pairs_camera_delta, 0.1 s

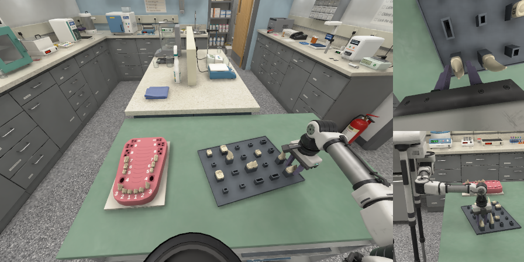R 418 162 649, 0 74 67, -27 -65 71, 36. Base. Head -3 42. Camera 605, 0 -74 -67

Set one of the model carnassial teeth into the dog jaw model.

position x=+0 y=+0 z=+0 grip=-36 | base forward=+0 left=+0 turn_left=+0.0 | head pan=+0.1 tilt=+0.0
